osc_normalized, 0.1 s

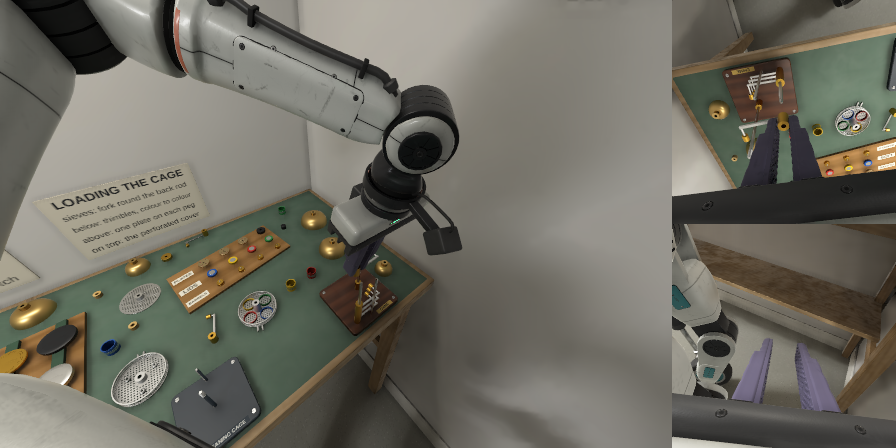R 243 -161 703, 13 88 -46, 99 -14 0, 30. L 422 99 1038, 15 23 -96, -84 54 0, 14. Base. Camera 150 31 1361, 72 28 -64, 36 -93 0

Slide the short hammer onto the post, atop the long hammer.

[0.000, 0.000, 0.000, 0.000, 0.000, 0.000, 0.53, -0.030, -0.044, 0.002, 0.000, 0.001, 0.029, 1.00, 0.000, 0.000, 0.000]
